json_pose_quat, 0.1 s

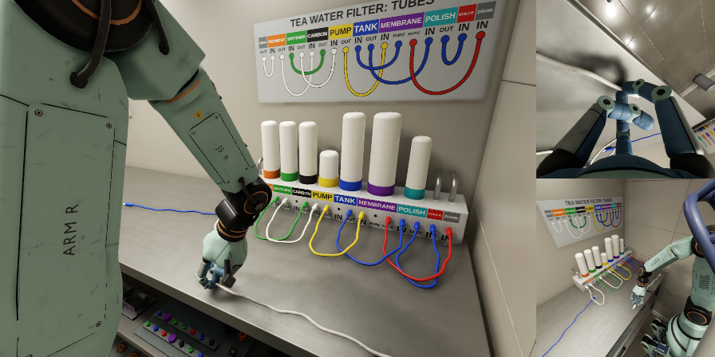R 280 118 15, -8 39 -92, -19 90 40, 13, tips 0 29 102, 8 -2 142, -7 -3 142. Base. Camera -52 -248 430, 80 49 -35, 50 -86 -6
{"arm": {"position": [0.280, 0.118, 0.015], "rotation": [0.022, 0.100, -0.973, -0.205], "gripper": 0.013, "thumb": [0.000, 0.029, 0.102], "index": [0.008, -0.002, 0.142], "middle": [-0.007, -0.003, 0.142]}, "base": [0.000, 0.000, 0.000]}

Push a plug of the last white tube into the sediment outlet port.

{"arm": {"gripper": 0.011, "thumb": [0.000, 0.029, 0.103], "index": [0.015, 0.003, 0.144], "middle": [-0.016, 0.002, 0.145]}}
